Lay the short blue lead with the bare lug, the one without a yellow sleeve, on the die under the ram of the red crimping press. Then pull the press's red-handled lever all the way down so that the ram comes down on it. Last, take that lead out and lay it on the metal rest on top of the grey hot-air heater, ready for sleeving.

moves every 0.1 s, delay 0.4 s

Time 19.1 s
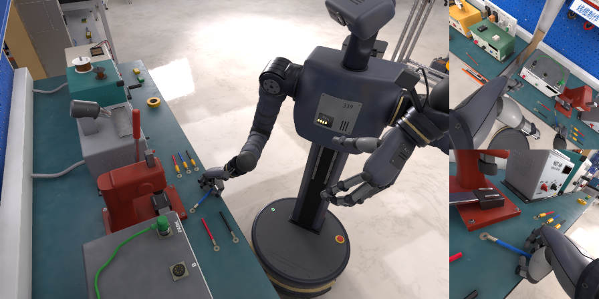C543 R485724427478594476417495556010t518529606i518564608m506544569r490542562l478540555e540707498 L553604347444566550529459586096t515512623i521394624m504394625r487393622l472396602e651612340

R502489502500499500500l501500501
R502484502502496499500
R501483502505493496500
R499488500508487493500l500499501e490501493
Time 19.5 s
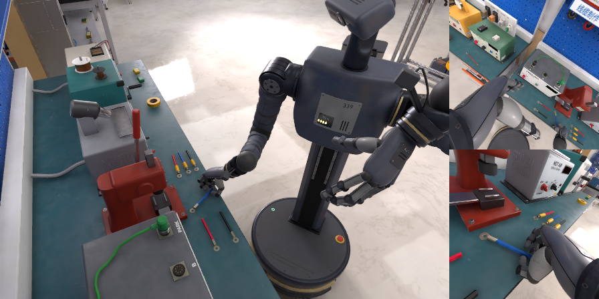C543 R485724427478594476417495556010t517530606i518564608m506543574r490540565l478540558e540706498 L553604347444566550529459586096t515512623i521394624m504394625r487393622l472396602e651612340

R498494498511481491500
R498498498512478490500e474496500
R498499499512477489500
R498499499511477489500
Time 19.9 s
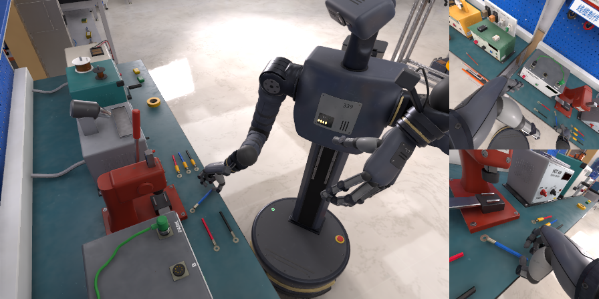C543 R486718428481596478414495551010t517530606i518564608m506544574r490540566l479540559e537706497 L553604348444566550529459586096t515512623i521394624m504394625r487393622l472396602e651612340

R498499498510476490500
R499499498510475491500
R499499498509475491500
R499499499508475491500e477490503
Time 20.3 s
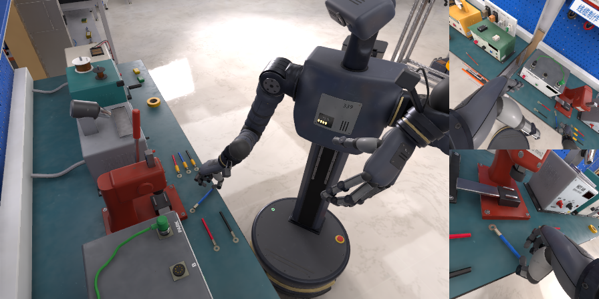C543 R486717428500600492403502522010t517530606i518564608m506544574r490540566l478539560e528705496 L553604347444566550529459586096t515512623i521394624m504394625r487393622l472396602e651612340

R499499499507475491500
R499499498506474491500
R500499498505474492500
R500499499503474492500
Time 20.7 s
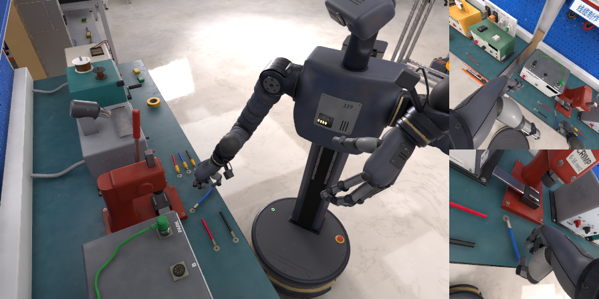C543 R486716428514598510402516487010t517530606i518564608m506544574r490540566l478539560e518702496 L553604347444566550529459586096t515512623i521394624m504394625r487393622l472396602e651612340

R500499499502473492500e478484511
R501499499501473493500e468473518
R501499499501473494500e464466520
R501499500499473494500
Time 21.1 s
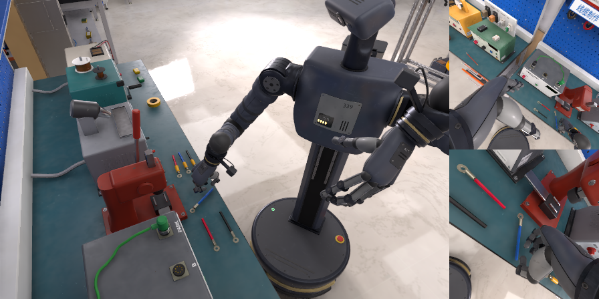C543 R486716428520594527417530453010t517530606i518564608m506544574r490540566l478539560e510698497 L553604348444566550529459586096t515512623i521394624m504394625r487393622l472396602e651612340

R502499500498473495500
R503499500497473495500
R502499500495473496500
R501499501494473496500
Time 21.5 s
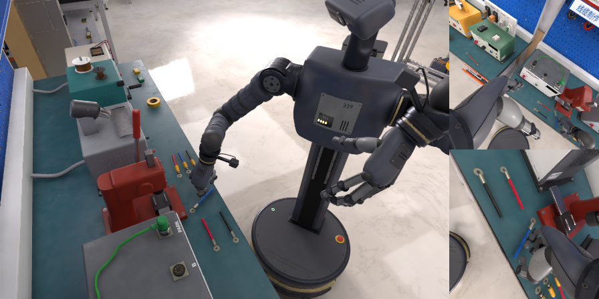C543 R486715428516591537446540426010t517530606i518564608m506544574r490540566l478539560e497688503 L553604348444566550529459586096t515512623i521394624m504394625r487393622l472396602e651612340

R501499501493473497500
R501498501491473498500
R502499502490474499500
R502499502490475500500
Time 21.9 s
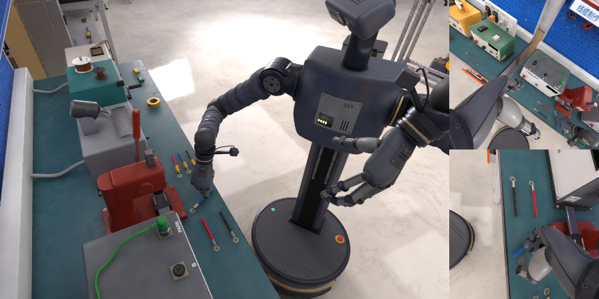C543 R486715428507592538483538409010t517530606i518564608m506544574r490540566l478539560e493682508 L553604347444566550529459586096t515512623i521394624m504394625r487393622l472396602e651612340

R501499502489475501500
R501499502487475501500
R501499503486475502500e510501513
R501499503485476503500
